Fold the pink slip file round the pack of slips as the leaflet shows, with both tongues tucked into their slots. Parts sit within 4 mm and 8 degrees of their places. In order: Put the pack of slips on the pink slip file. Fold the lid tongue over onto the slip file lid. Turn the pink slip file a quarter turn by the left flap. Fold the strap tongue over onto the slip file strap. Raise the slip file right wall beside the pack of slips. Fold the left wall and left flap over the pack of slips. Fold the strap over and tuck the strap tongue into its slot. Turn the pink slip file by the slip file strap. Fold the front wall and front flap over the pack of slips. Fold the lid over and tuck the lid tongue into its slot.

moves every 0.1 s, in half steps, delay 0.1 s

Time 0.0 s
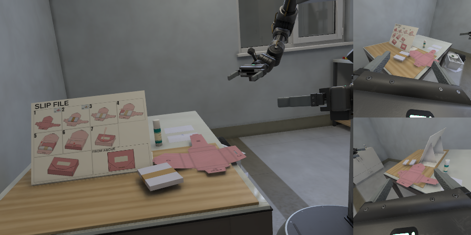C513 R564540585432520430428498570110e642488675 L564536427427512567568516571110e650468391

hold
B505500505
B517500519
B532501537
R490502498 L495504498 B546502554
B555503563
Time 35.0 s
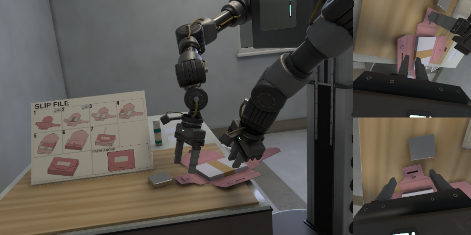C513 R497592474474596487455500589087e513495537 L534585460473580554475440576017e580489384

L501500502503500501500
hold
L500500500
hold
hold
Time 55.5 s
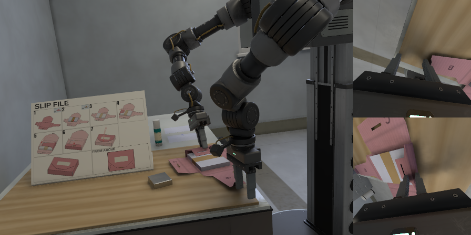C513 R517597530513590459474543586017e499501611 L538601443501600498471502596056e557493401

L497494508
L498484505
L497466508497500499500e485476505
L497448512492500497500e471462513
L494430520487500495500e453452532
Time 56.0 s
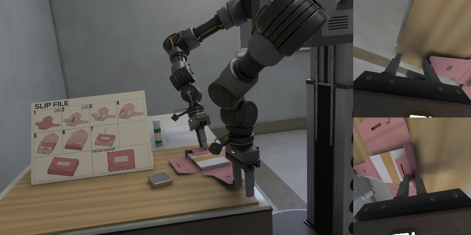C513 R517597530512590459474543587017e499501611 L538599445501600497471503596056e556491402

L490420528480500494500
L487418536477500493500
L486422543477500493500e425442587
L484432548485500496500e436436583
L482442554495500498500e451436572
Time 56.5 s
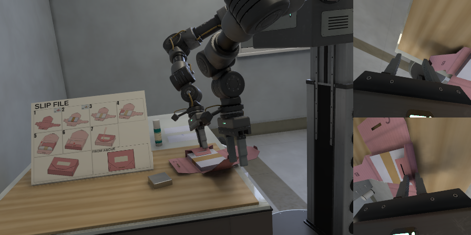C513 R517597530512590459474543586017e499501611 L536580452506598481472519594056e541479416

L479454566507500501500e471448543
L475462578519500505500e485470526
L471478593528500510500e496492506
L467496600535500511500e503514497
L475524578540500511500e518540472
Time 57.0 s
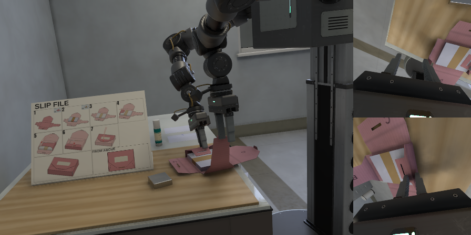C513 R517597530513590459474543586017e499501611 L530569470503599489471511595056e534468426

L484546548540500511500
L493566525541500513500
L496578515541500513500
L497584512541500513500
L497580512541498515500
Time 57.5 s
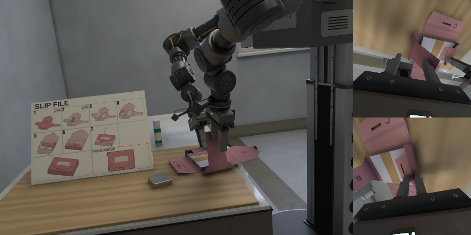C513 R517597530513590459474543587017e499501611 L526581483494597523472476593056e543484414

L495570513541498515500
L496558515538500512500
L493538523524500509500
L490520528
L490508528
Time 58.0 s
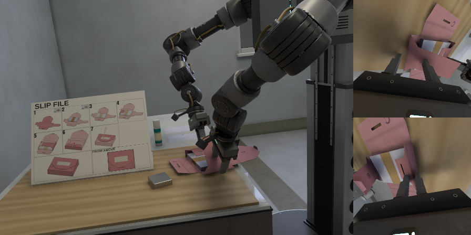C513 R517597530512590459474543587017e499501611 L525596487485585551476447581056e559503405

L494502520
L497494512e490494507
L497486508e490488502
L496482511e492488501
L497484512e489490505
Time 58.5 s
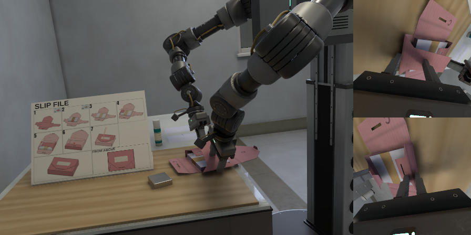C513 R517597530512590459474543587017e499501611 L524596492484584552476446581057e557503408

L495490519489500496500e469486524
L493496523479500492494
R498498501 L491500524474500492500
R498492501 L494504520475500493500
L497504512483500496500
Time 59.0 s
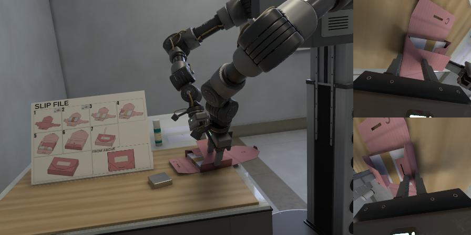C513 R517597531513590459474543587017e499501611 L522593496488590542474456586051e548500416

hold
hold
hold
hold
hold
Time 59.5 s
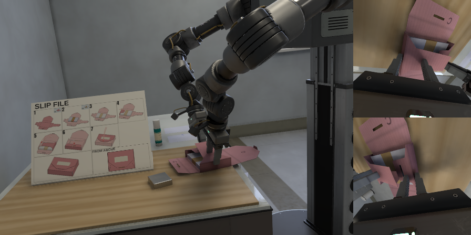C513 R517596530512591460474542587017e499500611 L522594498489593535473463589051e544499421

hold
hold
hold
R503500501
hold
hold
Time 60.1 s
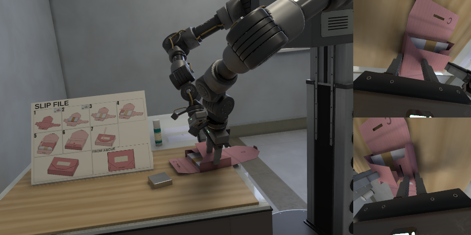C513 R517596531512591460474542587017e499500611 L522594498489593535473463589051e544499421

hold
R501500502 L498502501494500496500
L499504503487500495500
L499504503482500495500
L501502502485500496500
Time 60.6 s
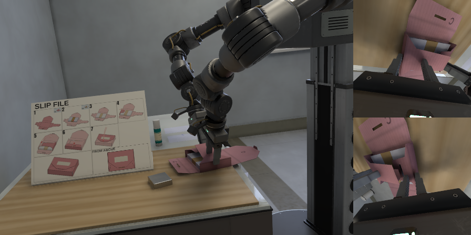C513 R517596531512591460474542587017e499500612 L522594498491595530472469591051e542498424

L500502500
R500500500 L500500500497500499500
hold
hold
hold
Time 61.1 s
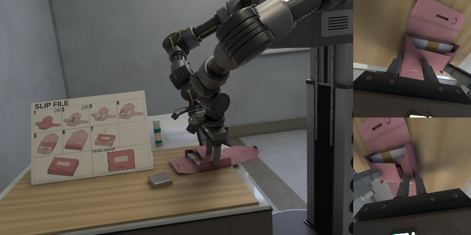C513 R517596531512591460474542587017e499500612 L522595498493597525472474592051e540497428

hold
hold
L500500500497500499500
L500502500493500499500
L498502501493500499500
L499502503493500499500
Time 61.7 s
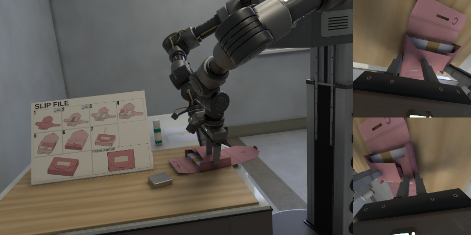C513 R517596531512591460474542587017e499500612 L522595498493597522472477593051e538497431

L500502500492500497500
L501502502492500497500
L500502500492500497500
L500500500493500499500
L500500500
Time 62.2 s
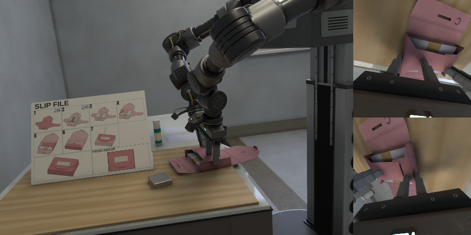C513 R517596531512591460474542587017e499500612 L521595498495598517471483594051e537496435

hold
hold
R500486504 L503486497
R499472507501500502500 L504472494500504500500
R496456511507504510500 L500472496499516503500
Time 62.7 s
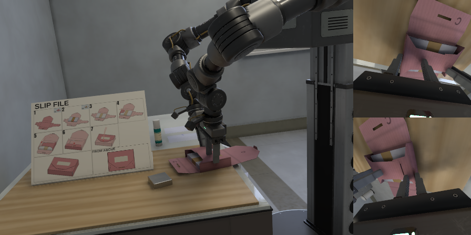C513 R517594531512591460474542587017e499499612 L522594498495599515471484595051e536495436

R497450514514506518500 L500482500500530504535
R501444528519508522500e478448475 L500488504501538506500
R507448545521508523483 L498488505501540506500
R511472565520508526500 L497488508501542508500
R515504574520508526500 L496490511501540508500
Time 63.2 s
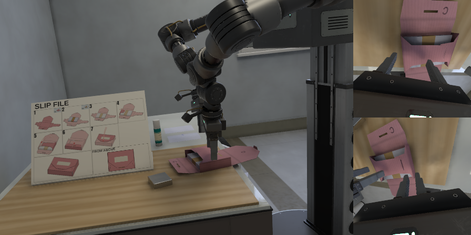C513 R517581539495596472473526593011e495489610 L521589498495599516499484599085e535490435

R513532571521508523500 L497492512501540508500
R507544551519508522500 L495494513501540508500e491484510
R505544531513504514500 L497496512501540508500e490482513
R505536515 L497496512501538508500
R501520508 L497496514500538509500
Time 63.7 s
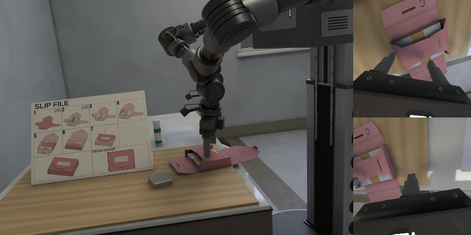C513 R520589552478596485475509596000e495494603 L521588501495598519535484592086e533486437

R502510504 L496498515500540509500
L495500513500540509500
L494500511502540510500
L497500512502538510500
L497502514500538511500
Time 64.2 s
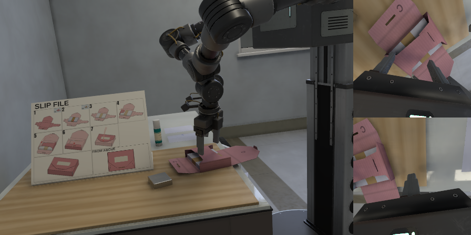C513 R520591552478596486475508597000e496496604 L519587505493597522568488573086e531484440

L497504514500540509500
L495504513500540509500
L496506511500538511500
L498508510500538511500
L499510507500538511500
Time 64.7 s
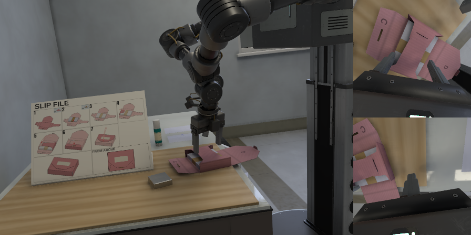C513 R520591552478596486475508597000e496496604 L519589508493597524587495548086e530483442

L498508505500536511500e505516496
L499508503501524506500
L500506500
hold
L501502502
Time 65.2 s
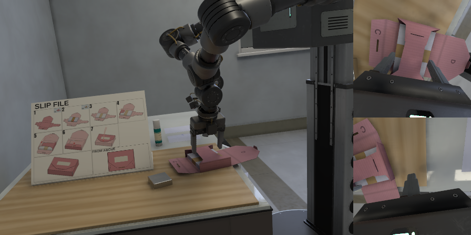C513 R520591552478596486475508597000e496496604 L518591509493596526596499529086e531485442

hold
hold
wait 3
L500514504
L499526507
L499528507
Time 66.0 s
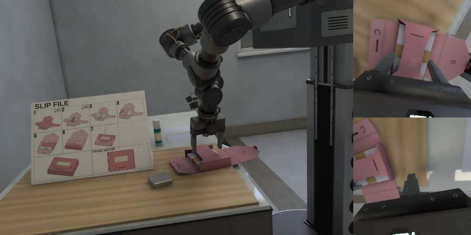C513 R520591552478596486475508597000e496496604 L518591509493596526596499529086e531486443

L500518504
L501510502
hold
hold
L500500500501500502470
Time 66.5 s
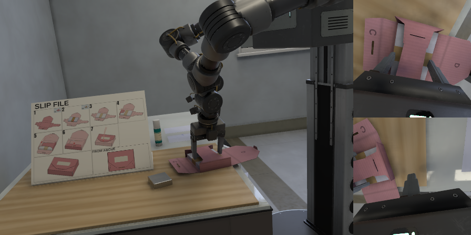C513 R520591552478596486475508597000e496496604 L518596511493596526596499529086e531490445

hold
hold
hold
hold
hold
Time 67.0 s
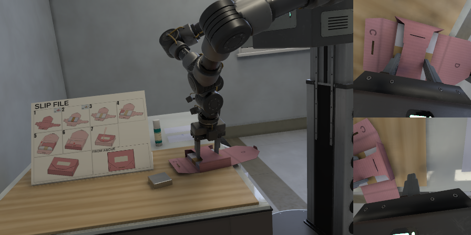C513 R520591552478596486475508597000e496496604 L518596511492596526596500529060e531490444

hold
L500500500500500500495
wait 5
L501500502500492500500
L501500502500484500500
L503500501500474500500
L502500499500468500500
L501500502500464500500
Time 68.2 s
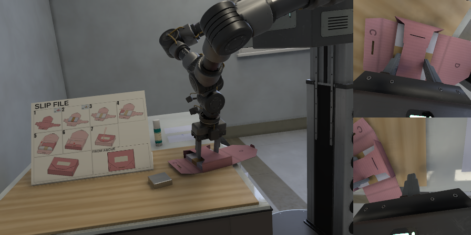C513 R520591552478596486475508597000e496496604 L518596511489596525591500541060e532491444

L501500502500462500500
L501500502500462500500
L503500501500462500500
L503500501500464500500
L501500502500464500500
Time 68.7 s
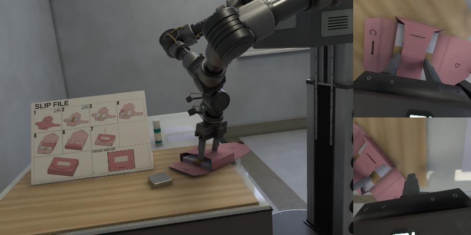C513 R520591552478596486475508597000e496496604 L519596511481596520573500568060e533495444

L501500502500464500500
L501500502500462500500
L502500504500462500500
L501500502500462500500
L501500502500464500500
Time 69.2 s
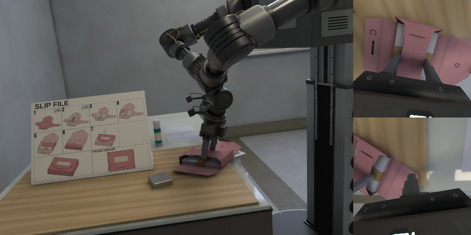C513 R520591552478596486475508597000e496496604 L519596511476596513547500588060e534499447

L501500502500464500500
L501500502500464500500
L501500502500464500500e500508524
L501500502500470500500
L501500502500478500500
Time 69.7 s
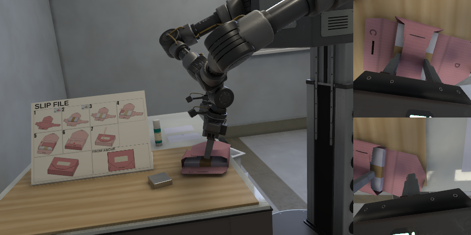C513 R520591552478596486475508597000e496496604 L519596512473596505517500598060e534502452

L501500502500488500500
R499498498 L500500500500496500520
R503488492498500501500 L500500500
R508480483 L499496498
R513482470497500499500 L499478498
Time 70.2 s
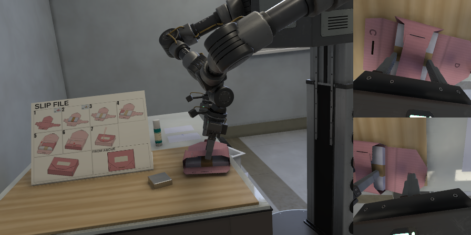C513 R520590551477596485475509596000e496495604 L519596512473596503510500599080e534503454

R517490460497500497500 L500458496
R519500454e498506446 L505450482498500495500
R519506454496500500500e503510446 L510452463497498488500
R519514454496500500500 L515464434495498485500
R518518457496500500500 L520480411495500483460e503462431
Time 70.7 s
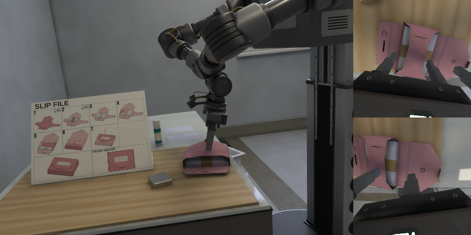C513 R524589541478596482475512596000e495495592 L520586507477597502510501600080e532496451

R517524460495500498500 L521496399495500483460e510468424
R514530463 L521506399495500485460e519480424
R512534473497500499500 L523520403495500485464
R509532481496500500500 L520530406495500485500
R505528491 L520542417495498483500
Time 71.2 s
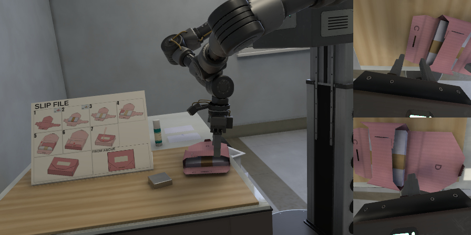C513 R528596532479596479476515596000e498502586 L525587482491600497510504599040e536490432

R501524497 L517548434495500485500
R500522500 L510548458498500490500
R500520500 L505540481
R500514500 L501524493
hold
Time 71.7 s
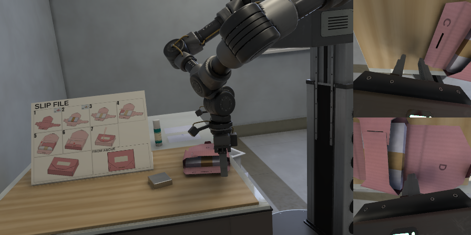C513 R528602531479595478476517596000e500507588 L528598470500600495510505599034e541496424

hold
hold
hold
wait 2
L499514503
L499524507
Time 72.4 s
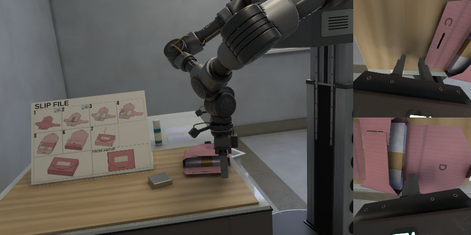C513 R528602531479595478476517595000e500507588 L528598470499600495510505599034e542496424

L500522509
L498506510
L499492507
L501484506
L501482506
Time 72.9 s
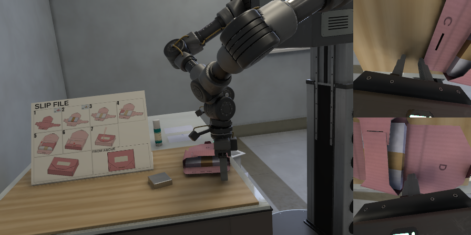C513 R528602531479595478476517595000e500507588 L528600472499600495510505599034e542499426

L501480508
L502478514505502498500
L503476521513502499500
L501480528525500498500
L503486536538500497500
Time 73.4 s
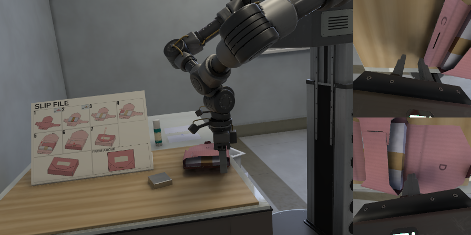C513 R528602531479595478476517595000e500507588 L528595475500600500511500599033e541496425

L503494542541500495500
L504500544544500496500
L504504544542500497500e539524463
L503506542544500496500
L503510542541500495500
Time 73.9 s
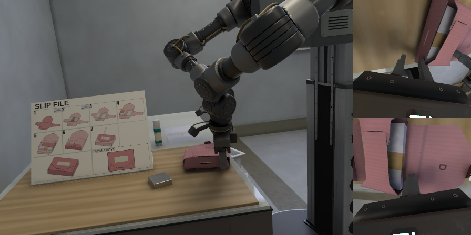C513 R528602531479595478476517596000e500507588 L529594486504592538510462592034e552500412

L503512538540500496500
L504508533525500498500
L503502527
L502498530496500502500
L501496528487500501483
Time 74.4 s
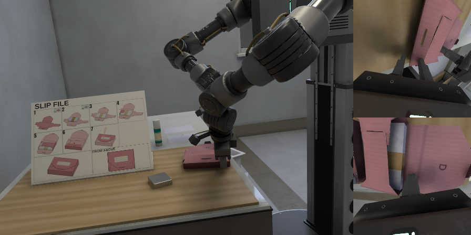C513 R528602531479595478476517596000e500507588 L530595493506584554509446584034e556506411

L501494522481500502500
L500496515479500503500
L500498511486500502500
hold
L500502500
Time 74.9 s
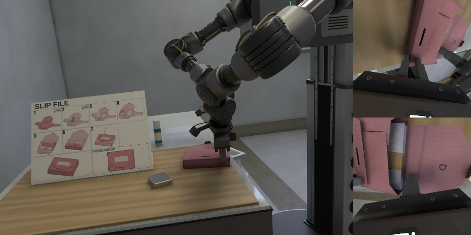C513 R528602531479595478476517595000e500507588 L530594497504590542509457590017e550504417

R500504500 L500506500
R500490500
R501474502501502497500
R497458514504508494500
R497452534508514488540e480454498
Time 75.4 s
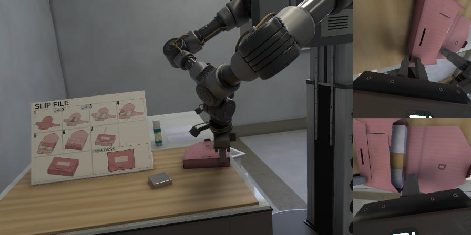C513 R528597532481596479478516596000e499504587 L530595498504590543509457590017e550504417

R492456560511516484540
R490466581512518484540
R487478595513520485540
R487490600511520486540
R485502600512518488527
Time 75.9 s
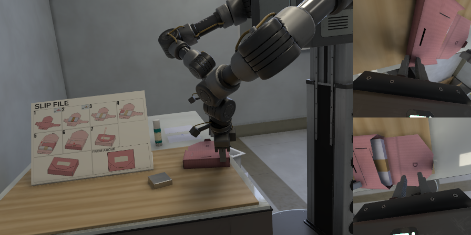C513 R526590549490599490493510599036e495496596 L530595498504590543509457590017e550505417

R488512597514518487500e506484585
R490526587514518487500e511492565
R493536573512518488500
R494540546508512492500
R498534525
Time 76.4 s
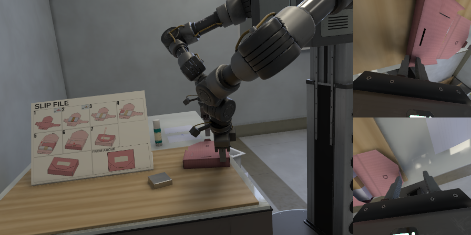C513 R524595571500600501510499600056e497493616 L530595498504590543509457590017e550504417

R499522507
hold
hold
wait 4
R498512496
R499524492
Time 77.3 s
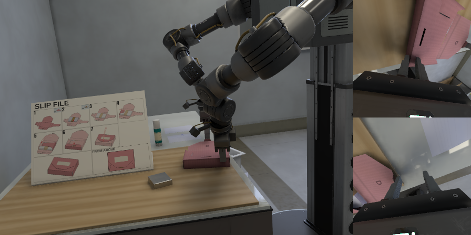C513 R524599573500600501510499599056e499496618 L530595498504590543509457590017e550504417

R500520489
R500506489
R499494492500498500500
R499486494
R499472492504500500500
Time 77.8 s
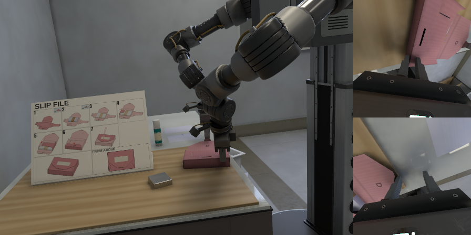C513 R523602571500600502510498599056e499498616 L530595498504590543509457590017e550504417

R498458490508500499500
R499444483514500498500
R499434477521500497500
R497432469525500498500e471448388
R497436462523500499500e477438381
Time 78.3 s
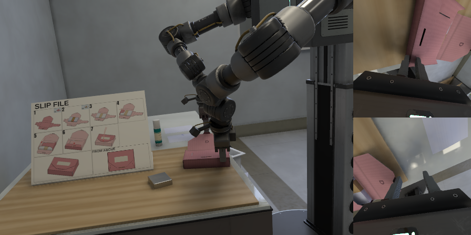C513 R523590568501599511510489599056e495491605 L530595498504590542509457590017e550504417

R497442458517500499500e483432396
R496450451506500499500e491444430
R496462445492500501500e495460467
R493472435481500502500e497478493
R492486423470500502500e498492510
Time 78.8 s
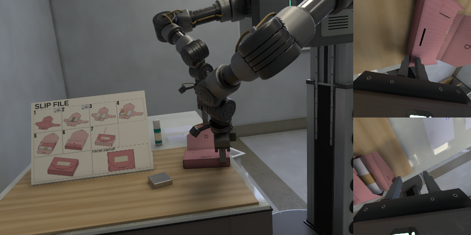C513 R522577557502598520510480597056e491477585 L530595498504590543509457590017e550504417

R493500414464500503500e500514524
R495518428460500502500e506546554
R495534450458500503500e511562580
R498548470458500503500
R498556481456500504500
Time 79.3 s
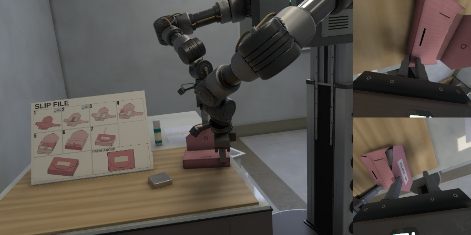C513 R520579539499599486510514599056e492487598 L530595497504590543509457590017e550504417

R501560487456500504500
R499558487457500506500
R498550486459500505500
R497542484460500504500
R496532480473500503500
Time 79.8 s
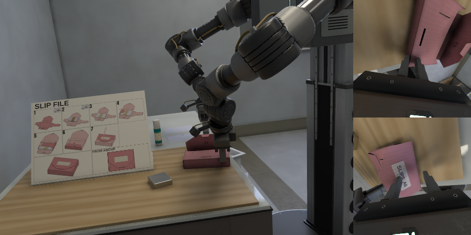C513 R520592535496590456509544589056e503503621 L530595498504590542509457590017e550504417

R497524477
R498512475
R498504481
R499494487
R501488487
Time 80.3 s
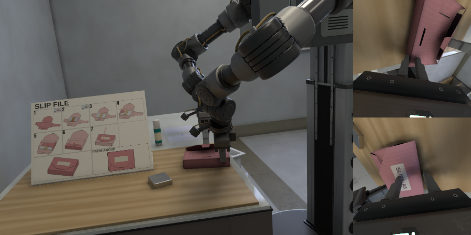C513 R519597530495584445508555583056e508510624 L530595498504590543509457590017e550504417

R501484487
R499480483502500499500
R499484477513500499500e471480449
R498490470523500497494e460474415
R497498469527500497500e462474399
